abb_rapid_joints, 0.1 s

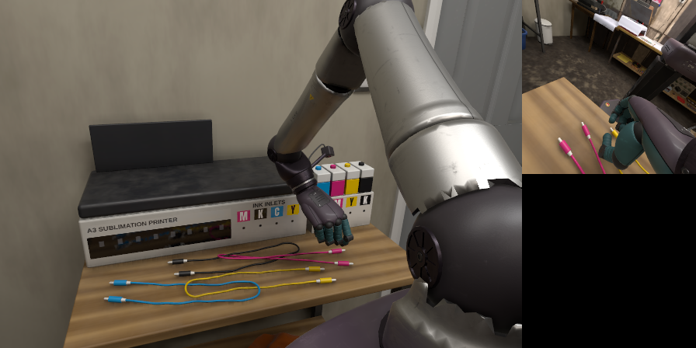R joints 24 58 15 81 147 -81 5, 465 -204 876, 2 -23 -97, -100 -8 0, 10, tips 17 29 106, 18 65 108, 6 43 74, -10 40 66, -22 39 60. Torso joints 725. Base. Camera -62 277 1296, 82 -45 -35, -48 -88 2
MoveAbsJ [24.1,57.7,14.7,80.8,146.7,-80.6,4.7], vmax, fine, tool0;
g_MoveTo 9.9;
Set_thumb [17.3,29.2,106.5];
Set_index [17.8,64.8,107.9];
Set_middle [6.2,43.3,74.5];
Set_ring [-10.0,40.3,66.3];
Set_little [-21.7,38.9,60.0];
Set_torso [724.8];
Set_base [0.0,0.0,0.0];

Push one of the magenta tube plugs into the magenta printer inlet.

MoveAbsJ [29.5,62.7,18.1,75.4,148.1,-83.1,8.6], vmax, fine, tool0;
g_MoveTo 10.0;
Set_thumb [17.3,29.1,106.5];
Set_index [17.6,64.5,107.9];
Set_middle [6.2,43.1,74.5];
Set_ring [-10.0,40.2,66.1];
Set_little [-21.5,39.0,60.1];
Set_base [-0.1,-0.1,0.0];
